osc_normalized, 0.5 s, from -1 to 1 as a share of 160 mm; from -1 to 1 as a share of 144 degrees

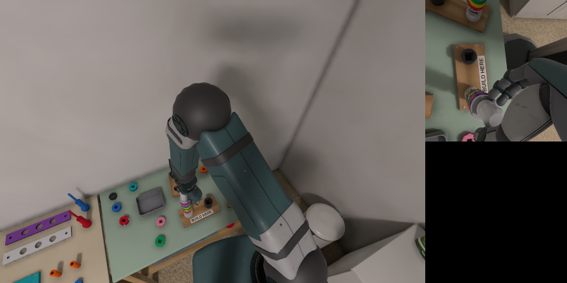R 397 236 237, 29 53 -80, -39 -70 -60, 44, tips 15 17 124, 24 77 125, 6 77 125. Base. Camera 15 164 1055, 62 -8 -78, -12 -99 0

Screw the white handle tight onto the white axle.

[0.020, 0.008, -0.002, 0.000, 0.001, 0.436, 0.05, -0.001, -0.006, 0.000, 0.000, 0.000, 0.000, 0.000, 0.000, 0.000, 0.000, 0.000, 0.000]
